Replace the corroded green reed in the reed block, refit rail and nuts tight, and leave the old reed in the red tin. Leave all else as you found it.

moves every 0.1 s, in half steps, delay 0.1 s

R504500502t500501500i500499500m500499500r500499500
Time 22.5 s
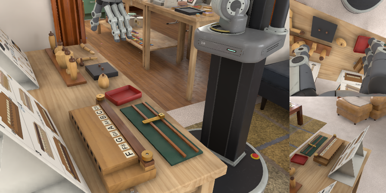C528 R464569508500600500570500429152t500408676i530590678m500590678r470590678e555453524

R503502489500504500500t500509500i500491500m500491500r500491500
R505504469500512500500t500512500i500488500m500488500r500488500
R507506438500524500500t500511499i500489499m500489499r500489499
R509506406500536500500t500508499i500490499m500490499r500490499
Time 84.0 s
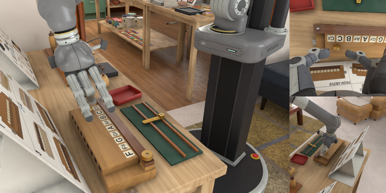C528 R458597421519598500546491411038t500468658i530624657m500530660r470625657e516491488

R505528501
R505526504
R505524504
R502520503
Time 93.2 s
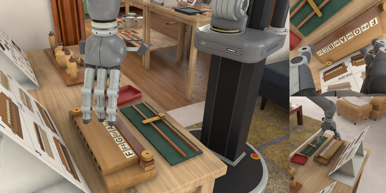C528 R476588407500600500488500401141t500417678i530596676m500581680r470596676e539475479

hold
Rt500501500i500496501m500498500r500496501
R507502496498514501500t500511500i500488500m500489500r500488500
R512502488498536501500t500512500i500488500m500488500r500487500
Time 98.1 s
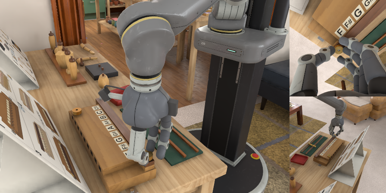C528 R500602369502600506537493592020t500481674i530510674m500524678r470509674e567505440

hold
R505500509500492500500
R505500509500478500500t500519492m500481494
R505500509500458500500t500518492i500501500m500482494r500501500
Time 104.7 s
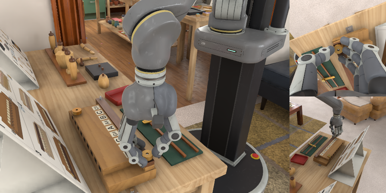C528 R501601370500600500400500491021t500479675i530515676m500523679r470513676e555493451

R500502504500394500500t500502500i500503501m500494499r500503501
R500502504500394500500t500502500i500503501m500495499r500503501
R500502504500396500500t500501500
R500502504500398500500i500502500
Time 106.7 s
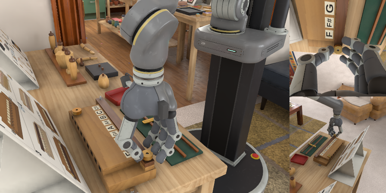C528 R501601370500600500586500551022t500478676i530518677m500523679r470517678e534495462

R505502504500490500500
R505502504500490500500t500507498m500492498r500500499
R503500505500490500500t500505498i500501500m500493498r500502500
R503502505500490500500t500503499i500503501m500494499
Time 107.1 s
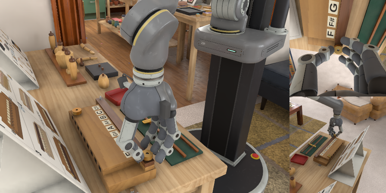C528 R501601370500600500581500558021t500479676i530516677m500523679r470514677e533495462

R503502505500490500500r500502501
R503502505500490500500t500504499i500501501m500493498
R502502503500490500500t500506498i500499500m500492498r500500501
R502502503500490500500i500499500
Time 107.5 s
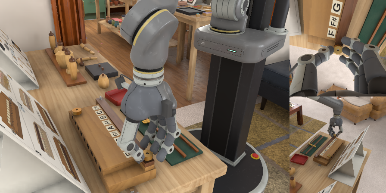C528 R501601370500600500577500564022t500478676i530518677m500523679r470516677e533496462

R503502505498490501500t500505499m500494498e483546480
R505502504498490501500t500504499i500501500e475550482
R505504504500488500500t500503499m500495498r500501500e467560485
R505504504502488499500t500503499i500502500m500495499e462566488
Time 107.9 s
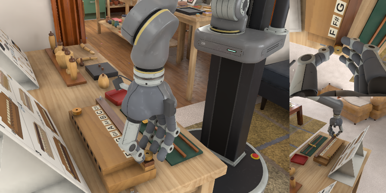C528 R501601370500600500571500570022t500477676i530517677m500522679r470516678e531496464

R505504504500490500500t500502499r500502500e459570490
R510510505502488499500t500504499r500501500e453586491
R510510505502488499500t500506498i500499499m500494498r500499499e444604496
R502502503499492498500t500510497i500497499m500494498r500497499e448604499
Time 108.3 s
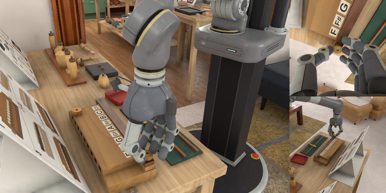C528 R501601370499600501564500577022t500476676i530519678m500521679r470518678e522503467

R498498504497498499500t500513496i500496499m500492498r500496499e472578489
Rt500514495i500496499m500491497r500496499e497550476
Rt500511496
Rt500508497i500500501m500492497r500501500
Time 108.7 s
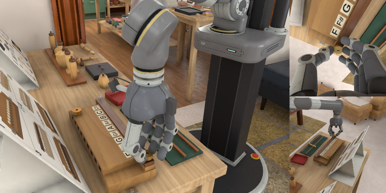C528 R501601370500600500562500579021t500478676i530516677m500523679r470515677e513513471

Rt500505498m500494498
R503500505500502500500t500502499i500501500m500498499r500501500
R503500505500510500500t500499500m500501500
R503500505500538500500t500498500i500502499m500502500r500501500
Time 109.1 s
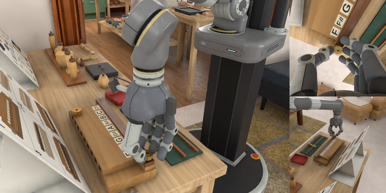C528 R501601370500600500563500578022t500478676i530515677m500523679r470514676e513513471

R503500505500568500500t500497500i500504500m500503500r500503500
R504500502500586500500t500496500i500505500m500504500r500505500e512530469
R504500502500592500500t500495500i500507501m500502500r500509501
R502502503500594500500t500497500i500506501r500508501
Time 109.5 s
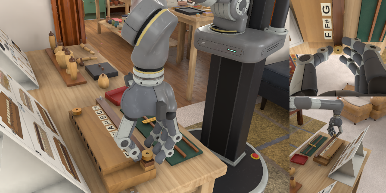C528 R501601370500600500594500534030t500474676i530520676m500527679r470518676e513513471

R502500503500594500500i500505501m500499499r500506501e512532469
R505500504500596500500i500503501
R503502505500596500500r500502501
R504498502498594501500e510530473
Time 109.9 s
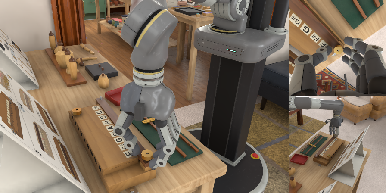C528 R501602371500600501593500462031t500472676i530525678m500526678r470525678e514513471

R504498502498594501500
R503502505499594498500
R504502502499594498500e510530470
R504500502500594500500
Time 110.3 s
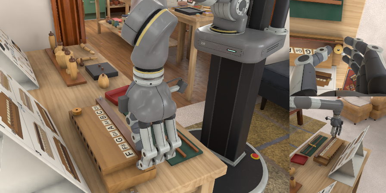C528 R501601371500600500544500410031t500472676i530525678m500526678r470526678e514512471

R504500502500596500500e510532470
R504500502498594501500
R503502505500594500500
R504500502500596500500e512532469
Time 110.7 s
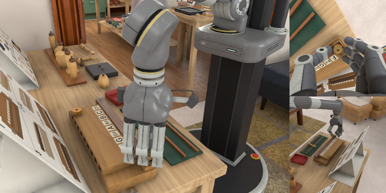C528 R501601371500600500472500404031t500472676i530525678m500526678r470526678e514512471

R504500502500596500500
R502502503500594500500
R504500502498594501500e510530473
R504500502498594501500
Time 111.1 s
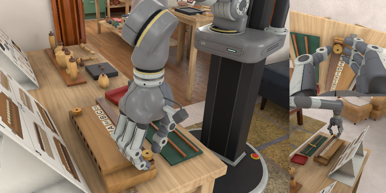C528 R501601370500600500415500447031t500472676i530525678m500526678r470526678e515511471

R502500503499594498500
R504500502499596498500e510530470
R504500502500596500500
R502500503500596500500e510532470
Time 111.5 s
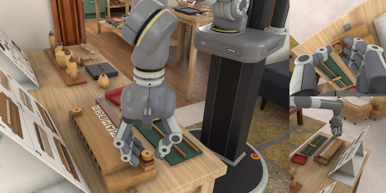C528 R501601370500600500402500518031t500472676i530525678m500526678r470526678e515511471

R502500503498594501500
R502500503500566500500
R504498502500526500500
hold
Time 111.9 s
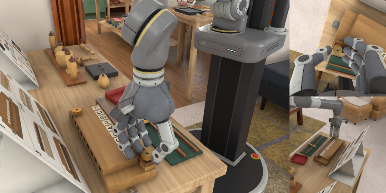C528 R501601370500600500427500569031t500472676i530525678m500526678r470526678e515510471

R500502504
hold
hold
R504502502t500505500i500495500m500496500r500495500
R505502501500496500500
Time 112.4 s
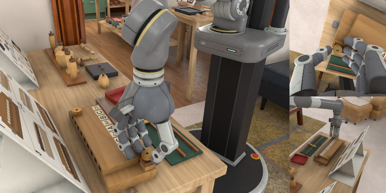C528 R501601370500600500427500569031t500472676i530525678m500526678r470526678e515510471

Rt500505500m500496500r500494500
R504500502498496501500t500501500i500501500m500501500r500499500
R502500503498490501500t500503498i500499499m500498499r500499499
R502500503500484500500t500508497i500497499m500495499r500497499
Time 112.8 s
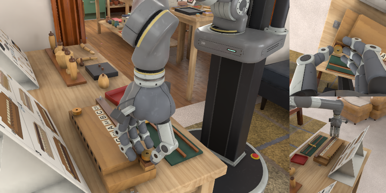C528 R501602370500600500425500567024t500476676i530521678m500524678r470520678e515510470

R502500503500464500500t500512495i500494498m500493498r500494498e506540471
R503500505500440500500t500511496
R501500506500422500500t500511497i500496499m500491498r500496499
R500500504500410500500t500510497
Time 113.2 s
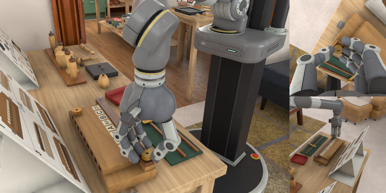C528 R501602370500600500410500543021t500479674i530517676m500524678r470516677e515511471

R500500504500404500500i500498500e506536475
R500500504498404501500t500510496i500498500m500490497r500498499
R500502504500404500500
R499500503501404502500m500489497e508540470
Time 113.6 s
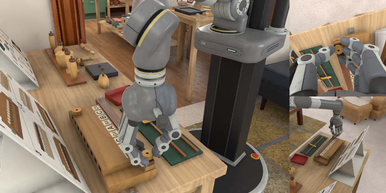C528 R502601370500600500404500473021t500479675i530514676m500524678r470514676e514511471

R499500503500404500500
R499502503500404500500m500490497
R500502500498404501500t500510497r500500501
R500502500498404501500e508534470
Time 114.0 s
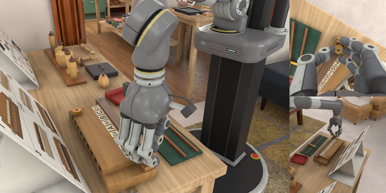C528 R501601371500600500448500415021t500479675i530513676m500524678r470513675e514512471

R500500500500402500500
R500502500500402500500t500510497
R503502501500404500500t500508498i500501501m500492498r500501500e511536468
R503502501498404501500t500507498i500502501m500493498r500502500
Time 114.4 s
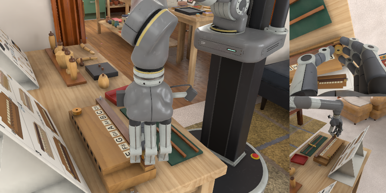C528 R501601371500600500519500402021t500479675i530513676m500523678r470513676e514512471

R502502499498402501500t500505498m500493498e509536469
R503502501501402502500t500504499i500503501m500494499r500503501
R504502500500404500500t500503499m500495499
R504502500500404500500m500494498e509536469
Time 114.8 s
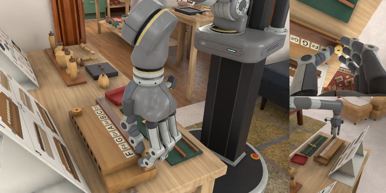C528 R501601371500600500581500441022t500479675i530515677m500524678r470515677e514512471

R504502500500404500500
R505504501500404500500
R505502501500404500500t500505499e510536470
R505502501500404500500t500506498i500499500m500494499r500499500
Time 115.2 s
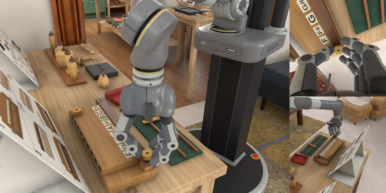C528 R501601370500600500599500512022t500478676i530517677m500523678r470516677e514512471

R504504502500404500500
R505502501500412500500m500493498e510534470
R505502504500450500500t500505498
R505502504500484500500t500504499i500501500m500494498r500501500
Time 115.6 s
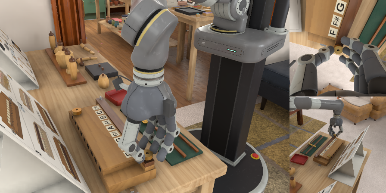C528 R501601370500600500572500569022t500478676i530516677m500523678r470516677e513513471

Rm500495499
Rt500504499
R505502504500502500500t500503499m500496499
R505502504500504500500t500501500m500499500
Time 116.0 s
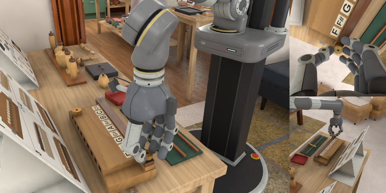C528 R501601370500600500561500579022t500478676i530517677m500523678r470516677e513513471

R504502502500514500500t500499500m500501500
R504502502500542500500t500498500i500502500m500503500r500502500
R502502503500570500500t500497500i500504500m500504500r500504500e510536470
R502502503498588501500t500496500i500506500m500505500r500506500
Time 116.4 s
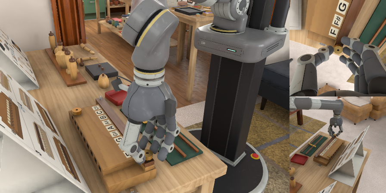C528 R501601370500600500573500568025t500476676i530517677m500524679r470517677e513513471

R501502506497594499500t500495500i500507501m500501500r500507501
R503498505499596498500t500497500
R502498503500598500500e511534468
R501500502500596500500m500499500r500502500
